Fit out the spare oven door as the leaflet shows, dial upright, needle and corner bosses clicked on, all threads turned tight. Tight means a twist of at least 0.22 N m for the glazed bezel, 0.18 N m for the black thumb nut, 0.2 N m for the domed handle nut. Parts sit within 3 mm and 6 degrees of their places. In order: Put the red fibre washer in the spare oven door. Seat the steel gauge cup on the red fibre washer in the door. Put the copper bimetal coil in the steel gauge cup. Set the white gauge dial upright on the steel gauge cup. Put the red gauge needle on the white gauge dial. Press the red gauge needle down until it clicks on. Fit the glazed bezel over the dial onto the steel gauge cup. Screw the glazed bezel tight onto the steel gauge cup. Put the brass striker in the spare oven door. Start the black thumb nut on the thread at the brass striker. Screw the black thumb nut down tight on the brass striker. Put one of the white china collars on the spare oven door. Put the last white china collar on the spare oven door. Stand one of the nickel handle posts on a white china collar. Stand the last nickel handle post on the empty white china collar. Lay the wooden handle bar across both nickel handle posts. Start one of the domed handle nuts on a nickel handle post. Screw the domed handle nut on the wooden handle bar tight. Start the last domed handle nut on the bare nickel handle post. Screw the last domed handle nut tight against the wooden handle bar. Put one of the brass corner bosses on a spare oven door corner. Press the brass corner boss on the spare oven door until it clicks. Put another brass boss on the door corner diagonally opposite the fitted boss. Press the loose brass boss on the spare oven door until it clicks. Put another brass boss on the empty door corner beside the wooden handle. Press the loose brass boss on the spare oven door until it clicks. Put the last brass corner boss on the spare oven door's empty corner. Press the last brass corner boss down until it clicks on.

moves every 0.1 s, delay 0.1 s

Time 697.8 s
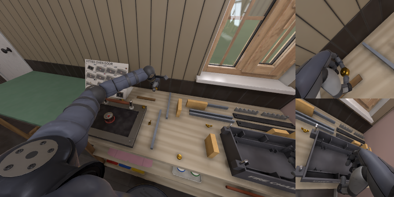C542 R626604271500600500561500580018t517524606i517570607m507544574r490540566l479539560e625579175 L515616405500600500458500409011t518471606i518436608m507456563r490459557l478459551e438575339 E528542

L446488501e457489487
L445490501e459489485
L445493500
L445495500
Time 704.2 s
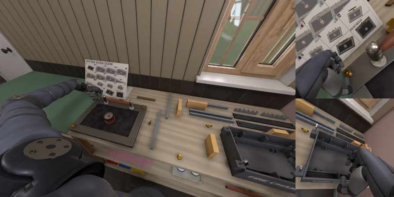C542 R626605271500600500561500580018t517524606i517570607m507544574r490540566l479539560e625579175 L398640407500600500458500409018t517476606i517430608m507456574r490461565l478460559e390567311 E528542

Lt501487495i502513494m500500498r500499499l501500499
Lt500499500i500505500m499500500r500500501l500499500
Li500503502l500500501
Lt500503503l500500501
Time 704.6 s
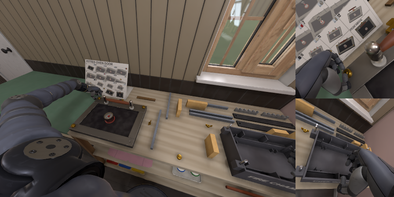C542 R626605271500600500561500580018t517524606i517570607m507544574r490540566l479539560e625579175 L398640407500600500458500409003t517466604i518440605m507456573r490460565l479461559e390567311 E528542

Lt500499501m500500501
Lt501495498i501506497r500500499l500500499
Lt502485492i503515491m500500497r500500497l500500497
Lt500497499i500503499m500499500r500500499l500500499
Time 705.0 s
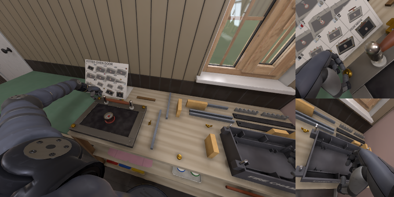C542 R626605271500600500561500580018t517524606i517570607m507544574r490540566l479539560e625579175 L398640407500600500458500409003t518467606i518441608m506457574r490460566l479461560e390567311 E528542

L500501500t499503502i498494503m500500501r500500501l500500501
L500503500i498492504
L500505500
L500506500t500501501
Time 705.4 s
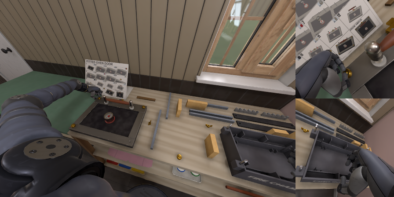C542 R626605271500600500561500580018t517524606i517570607m507544574r490540566l479539560e625579175 L398640407500600500458500409000t518464605i518442607m506457574r490460566l479461559e390567312 E528542

L500507500
L500509500t500501501
L500511500i499498502
L500513500t500501502
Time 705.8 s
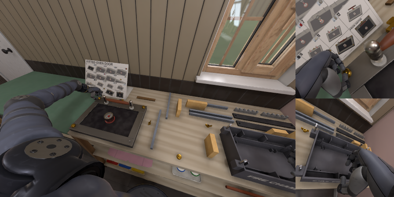C542 R626605272500600500561500580018t517524606i517570607m507544574r490540566l479539560e625579176 L398641408500600501459500409001t517465605i519441607m506457574r490460566l479461560e390568313 E528542

L500515500
L500518500t500501503i499498503
L500520500t500501502i499498502
L500522500t500498501i500501501m500500499r500500499l500500499
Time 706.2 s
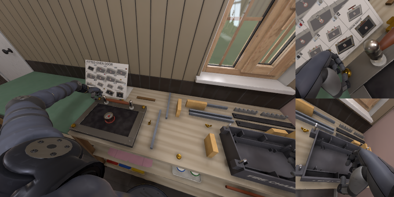C542 R626605272500600501561500580018t517524606i517570607m507544574r490540566l479539560e624579176 L398642409500600502459501409001t517465604i519441606m506457574r490460566l479461560e390569314 E528542

L500524500t501495499i501504499m500500497r500500497l500500497
L498505504499500500500t501491498i501508498l501500497
Lt502487496i502512496m500500497r500500497
Lm500500497r500500497l501499498
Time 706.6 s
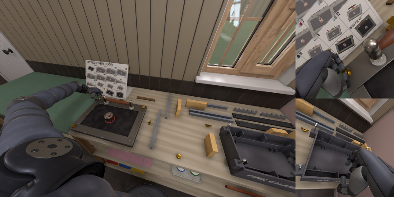C542 R626605272500600501561500580018t517524606i517570607m507544574r490540566l479539560e624579176 L398642409500600501459501409000t518464604i519441605m506457572r490460564l479461557e390569314 E528542

L499506502500500500500t500486494m500500497l500500498
Li501510495m500500497r500500497l500500498
L500507502t500486493i501511495m500500497r500500497l500500498
Li502510495
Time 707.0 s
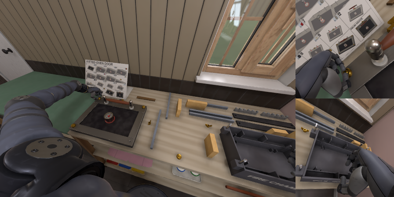C542 R626605272500600501561500580018t517524606i517570607m507544574r490540566l479539560e625579176 L398641409501600502459502409000t519465605i519443605m506457569r491460561l479460555e390569313 E528542

L500500502t500493497i501505498r500500499
L500489502498501501500t500500499i500500499m500500502r500500502l500500501
L504473499498503501500t500502500i500498500
L510459493499505500500t500509503i499492502l500500502
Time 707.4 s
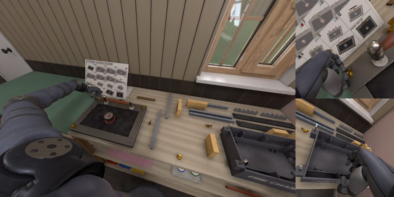C542 R626605271500600500561500580018t517524606i517570607m507544574r490540566l479539560e625579175 L398640408500600501459500409000t519462604i519446604m506457566r491460559l479460554e390567311 E528542

L518455485500506500500t499515502i498484502m500501503r500500503l500501503
L527459479500507500500t498513502m500501503r500499504l500501504
L534467475500508500500i498490501m500500505
L537474473500508499500t499503500r499500502
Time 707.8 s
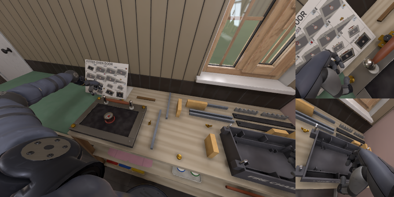C542 R626605272500600500561500580018t517524606i517570607m507544574r490540566l479539560e625579175 L405622403499600500451500413018t518477607i517430607m506457570r491460563l478461557e384558306 E528542

L540479470500509499500r499500502l500500501
L541483468500510499500
L542486468499510499500r500500501
L543489468499510500500
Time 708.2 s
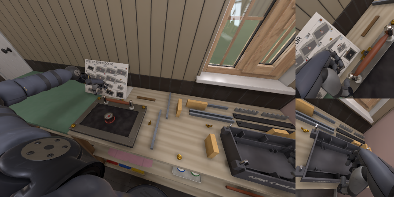C542 R626605271500600500561500580018t517524606i517570607m507544574r490540566l479539560e625579175 L420613391499600501442500419023t517479607i516427607m506457574r490460565l478461559e380550298 E528542

L543492468499510500500
L543493468499510500500
L543494468500511499500
L543496467500512499500
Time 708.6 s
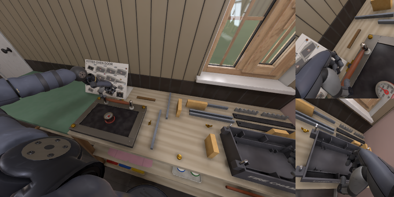C542 R626605271500600500561500580018t517524606i517570607m507544574r490540566l479539560e625579175 L440608375499600500429500430023t517480607i516427607m506457574r490460566l478461559e379547294 E528542

L543497467499512500500
L544498468499511500500
L544499468500511499500
L544499467500512499500
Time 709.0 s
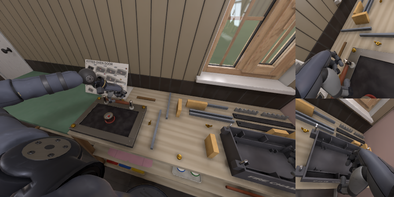C542 R626605271500600500561500580018t517524606i517570607m507544574r490540566l479539560e625579175 L456607363499600500419499441023t517480607i516427607m506457574r490460566l478461559e380548296 E528542

L543500467499512500500
L543500468500512500500
L544501468500511500500
L544502468500511500500e519526528
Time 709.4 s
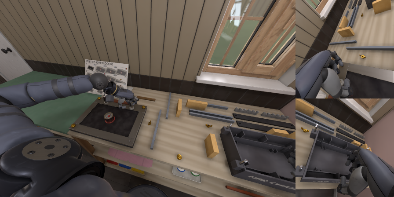C542 R626605271500600500561500580018t517524606i517570607m507544574r490540566l479539560e625579175 L477607347499600500409500458023t517480607i516427607m506457574r490460566l478461559e383555303 E528542

L543503467499512499500e525525529
L543503467500512499500e530526530
L543505467500511500500e535529531
L544506468500511500500e540529531
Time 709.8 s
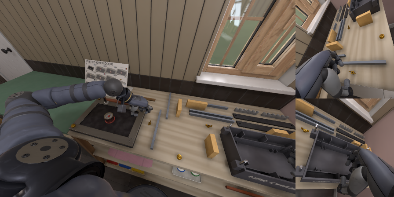C542 R626605271500600500561500580018t517524606i517570607m507544574r490540566l479539560e625579175 L493608334500600500404500472023t517480607i516427607m506457574r490460566l478461559e394567316 E528542

L543508468500511500500
L543510468500510500500
L542512468500510500500
L542514468500510500500
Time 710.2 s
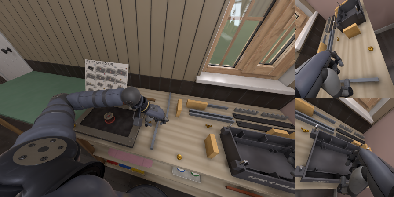C542 R626605271500600500561500580018t517524606i517570607m507544574r490540566l479539560e625579175 L514611318499600500400500490023t517480607i516427607m506457574r490460566l478461559e413579328 E528542

L541518469499509499500
L539522470500508499500
L536528472500508500500
L532533475500508500500
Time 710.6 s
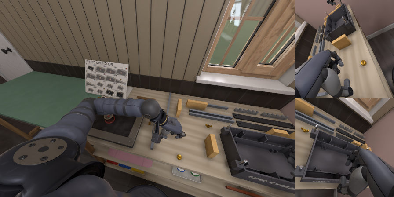C542 R626605271500600500561500580018t517524606i517570607m507544574r490540566l479539560e625579175 L532619305500600500400500504023t517480607i516427607m506457574r490460566l478461559e435591332 E528542

L525538480500507499500
L517540487500506499500
L508536493500504499500
L503528498500503500500e498508495
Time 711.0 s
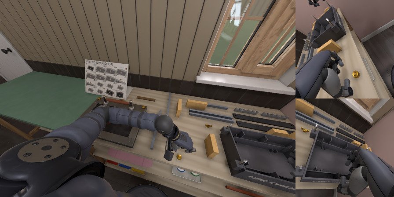C542 R626605271500600500561500580018t517524606i517570607m507544574r490540566l479539560e625579175 L543635296499600500401499515023t517480607i516427607m506457574r490460566l478461559e446601329 E528542

L500517500500501500500e497503498
L500507500
hold
hold
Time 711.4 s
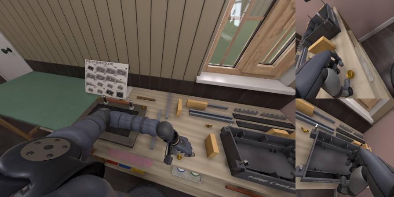C542 R626605271500600500561500580018t517524606i517570607m507544574r490540566l479539560e625579175 L544643295500600500401500517023t517480607i516427607m506457574r490460566l478461559e446603327 E528542

hold
hold
L500509501
L500518501
L500521500
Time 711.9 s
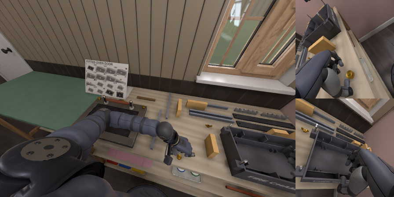C542 R626605271500600500561500580018t517524606i517570607m507544574r490540566l479539560e625579175 L544643295500600500401500517023t517480607i516427608m506457574r490460566l478461559e445604327 E528542

L500519500
L500512500
hold
hold
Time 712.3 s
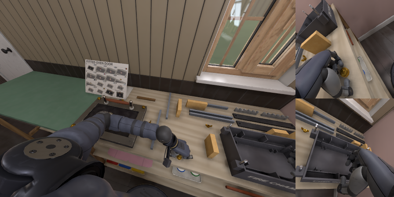C542 R626605271500600500561500580018t517524606i517570607m507544574r490540566l479539560e625579175 L544652295500600500401500517023t517480607i517427607m506457574r490460566l478461559e444606325 E528542

Lt500495500i500504501
hold
Lt500495500i500505501
Li500505501
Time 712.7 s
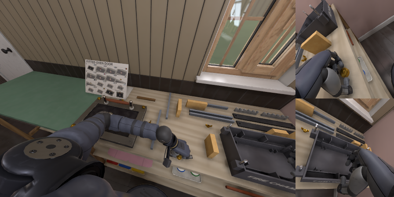C542 R626605271500600500561500580018t517524606i517570607m507544574r490540566l479539560e625579175 L544652295500600500401500517018t517476607i517430607m506457574r490460566l478461559e444606325 E528542

hold
Lt500499500i500505500
Lt501498500i501505500
Lt501497500i501505500
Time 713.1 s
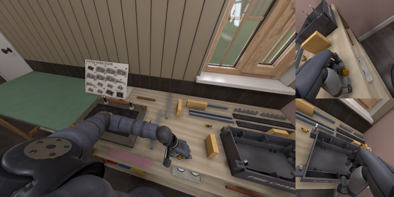C542 R626605271500600500561500580018t517524606i517570607m507544574r490540566l479539560e625579175 L544652295500600500401500517013t517474607i517434608m506457574r490460566l478461559e444606325 E528542

Lt500500499i500501500
Lt500497498i500502498m500500498r500500498l501500499
Lt500495498i500504498m500500497r500500497l501499497
L499501500m500500497r500500497
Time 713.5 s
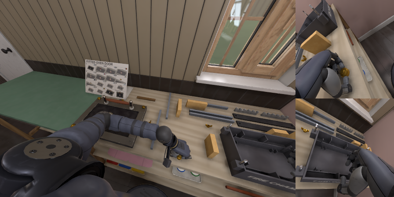C542 R626605271500600500561500580018t517524606i517570607m507544574r490540566l479539560e625579175 L544652295500600500401500517011t517473606i518436607m506457573r490460565l479461559e444606325 E528542

L499499500t500496499i501506499m500500497r500500497l501499497
L497490501500501500500m500500497r500500497
L492480502500504500500m500500497r500500497l500500498
L478475506500508500500t500496498m500500497r500500497l500500498
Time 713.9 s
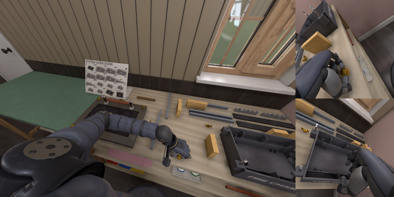C542 R626605271500600500561500580018t517524606i517570607m507544574r490540566l479539560e625579175 L544650295500600500402500517010t517472606i518436608m506457569r490460562l479460555e444606325 E528542

L464476509500513500500
L456480511500516500500m500500497r500499497l500499498
R499500500 L454484512500518500500
L456487512499518500500
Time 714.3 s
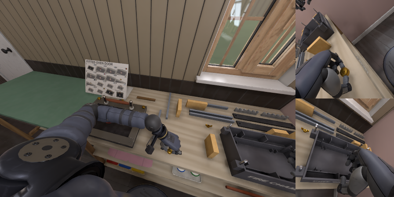C542 R626605271500600500561500580018t517524606i517570607m507544574r490540566l479539560e625579175 L528640300500600501407500537010t517471607i518436608m506457565r490460558l478459553e432595329 E528542

L458489511499518500500m500499498r500499499l500499499
L459491511500518501500
L458492511500518501500
L458492511499519500500m500499499r499499499
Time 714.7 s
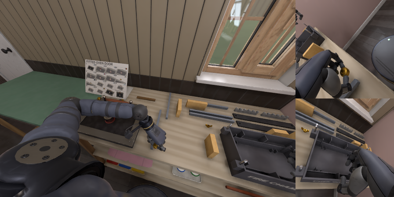C542 R626605271500600500561500580018t517524606i517570607m507544574r490540566l479539560e625579175 L510636305500600501420499560010t517471607i518436608m506456563r490458557l478458551e415584328 E528542

L457492511499519500500
L455493512500518501500
L453495512500518501500
L455499512500516501500
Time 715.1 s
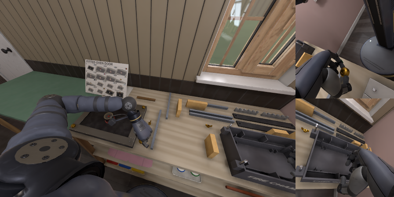C542 R626605271500600500561500580018t517524606i517570607m507544574r490540566l479539560e625579175 L491632310500600501439500579011t517471607i518436608m506455562r490458556l478458551e403576322 E528542

L460504511499513501500
L473512507499508501500
L487516503500504500500
L496511501
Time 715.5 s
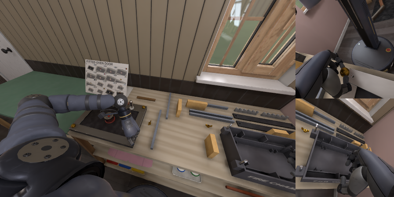C542 R626605271500600500561500580018t517524606i517570607m507544574r490540566l479539560e625579175 L477635313500600500453500588011t517471607i518436608m506455562r489458556l478458551e395571316 E528542

L499504501
L500501500500500501500
L500500500
hold
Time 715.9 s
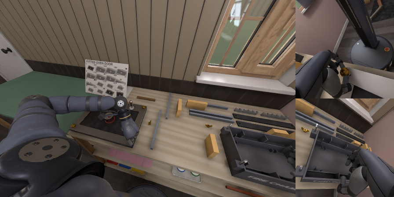C542 R626605271500600500561500580018t517524606i517570607m507544574r490540566l479539560e625579175 L476637314500600500453500588011t517471607i518436608m506455562r489458556l478458551e395571316 E528542

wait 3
L501499499
hold
hold
L500500500
hold
L500501500
L500504500
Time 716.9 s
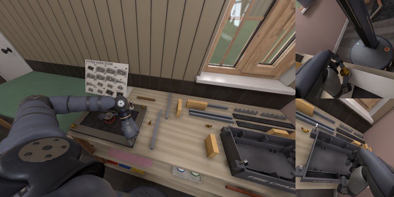C542 R626605271500600500561500580018t517524606i517570607m507544574r490540566l479539560e625579175 L476637314500600500453500588011t517471607i518436608m506455562r489458556l478458551e395571316 E528542

L500505501
L500506501
L500506500
L500506500
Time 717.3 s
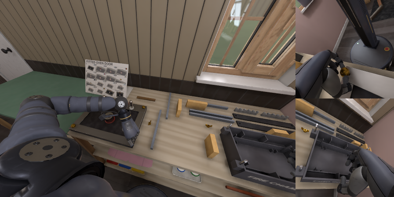C542 R626605271500600500561500580018t517524606i517570607m507544574r490540566l479539560e625579175 L476639314500600500453500588011t517471607i518436608m506455562r489458556l478458551e396572317 E528542

L500505500
L500505500
L500505500
L500505500
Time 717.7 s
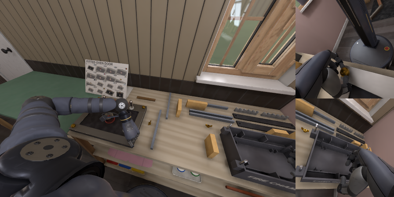C542 R626605271500600500561500580018t517524606i517570607m507544574r490540566l479539560e625579175 L476642314500600500453500588011t517471607i518436608m506455562r489458556l478458551e396573317 E528542

L500505500
L500505500
hold
hold
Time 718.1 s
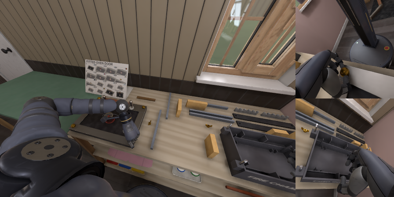C542 R626605271500600500561500580018t517524606i517570607m507544574r490540566l479539560e625579175 L476644314500600500453500588011t517471607i518436608m506455562r489458556l478458551e396574317 E528542

Lt501497499r500499500
Lt500499500i500502499
Lt500501500i500499500r500501500
Lt499502500i500498500r500501500
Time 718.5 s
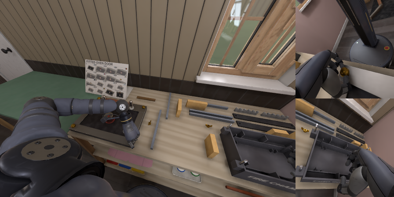C542 R626605271500600500561500580018t517524606i517570607m507544574r490540566l479539560e625579175 L477644314500600500453500588011t518471607i518436608m506455562r490457556l478458551e396574317 E528542

Lt499503500i500497500
Lt499504500i499496500
hold
hold
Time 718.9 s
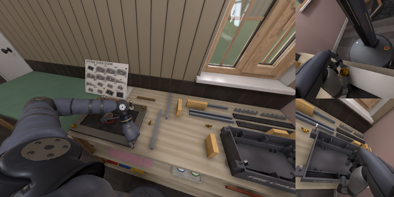C542 R626605271500600500561500580018t517524606i517570607m507544574r490540566l479539560e625579175 L476644314500600500453500588016t517475607i517433608m506455562r490458556l478458551e396574317 E528542

Li500498500
L500498500
L500495500
L500493500m500501503r500501502l500501502
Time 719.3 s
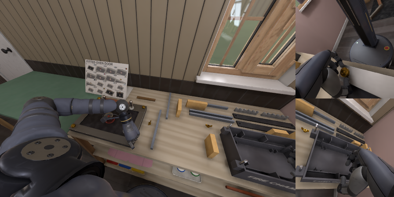C542 R626605271500600500561500580018t517524606i517570607m507544574r490540566l479539560e625579175 L476643314500600500453500588019t516476607i517430608m506455562r490458556l478458551e396574317 E528542

L499493500m500502507r500501504
L499494500m500501508l501502505
L499494499m500501507r500501506l500501504
L500495499t501500500m500500505l500500503
